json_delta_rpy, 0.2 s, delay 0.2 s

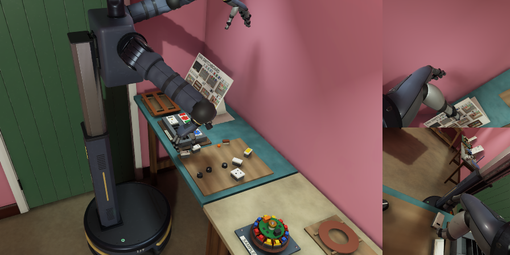R 264 -249 871, 0 0 -100, -99 16 0, 54, tips 15 12 125, 24 81 125, 6 81 125, -10 40 66, -22 39 60. L 606 -66 1372, 0 0 -100, -100 0 0, 96, tips 15 12 123, 21 -106 124, 4 -106 125, -13 -107 122, -28 -104 102. Base. Camera -242 -1384 1853, 35 74 -57, 91 -41 3

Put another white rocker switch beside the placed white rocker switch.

{"right": {"position": {"x": 0.2, "y": -0.1, "z": -24.9}, "rotation": {"roll": -0.4, "pitch": -0.4, "yaw": -0.7}}}
